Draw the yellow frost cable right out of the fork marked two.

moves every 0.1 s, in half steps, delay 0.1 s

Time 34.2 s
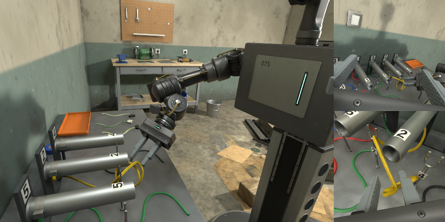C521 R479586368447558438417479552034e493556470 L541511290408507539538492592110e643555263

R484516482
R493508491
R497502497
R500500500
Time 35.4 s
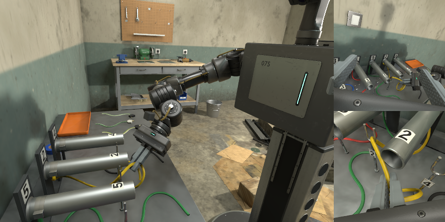C521 R477589364447558438417479552004e494559470 L541511290408507539538492592110e643555263

R518472499
R523454497
R524442495
R518434492e474422454
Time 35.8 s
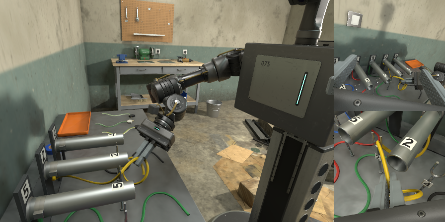C521 R480583364447557438417479552004e493556466 L541511290408507539538492592110e643555263

R512434496e469396465
R506444516e477398488
R509460536e480416516
R512492550e487442536
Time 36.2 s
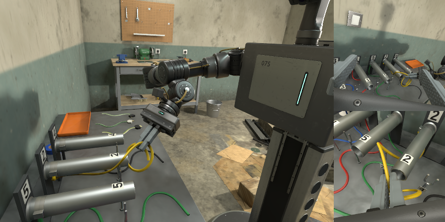C521 R483571365446557438417479552004e488539460 L541511290408507539538492592110e643555263

R511520552e493466547
R510546539503500497500e497502538
R509562521504500495500e504530526
R507570505508500492500
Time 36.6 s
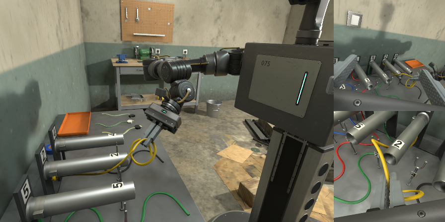C521 R485576374447559439417479552004e486532468 L541511290408507539538492592110e643555263

R503570499508500492500
R503572497509500493500
R505570498509500493500
R505564498508500492500
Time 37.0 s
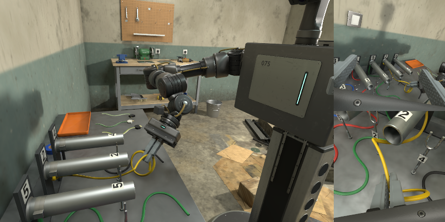C521 R485590373450565443416480551004e488541469 L541511290408507539538492592110e643555263

R504558500508500492500
R504548502507500494500
R504534502504500495500
R502518501
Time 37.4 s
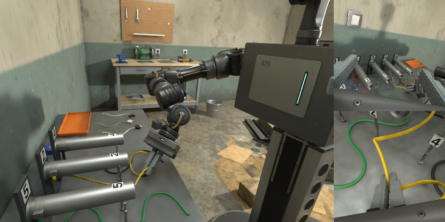C521 R486601373453570446415481549004e490548468 L541511290408507539538492592110e643555263

hold
hold
hold
R500498500500500500526
hold
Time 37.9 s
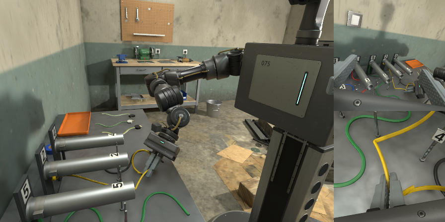C521 R486603373454571447415482549004e490549469 L541511290408507539538492592110e643555263

hold
hold
hold
hold
R505494504
